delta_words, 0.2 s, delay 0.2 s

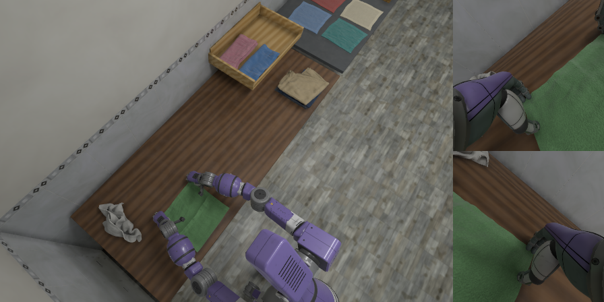R -159 1563 485, 1 100 -1, -85 2 52, 50, tips 15 14 124, 21 79 125, 4 79 126, -13 80 122. L -315 1562 268, 1 100 -1, 72 -1 -69, 50, tips 15 -14 124, 21 -79 126, 4 -80 125, -13 -80 122. Base. Camera 1583, 2 91 41, 100 -2 0

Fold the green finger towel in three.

R down 5 tipaway 0 close 4t500504500i500498501m500497500r500497500 L down 5 tipaway 0 close 4t500496500i500503500m500503500r500503500 B500500500
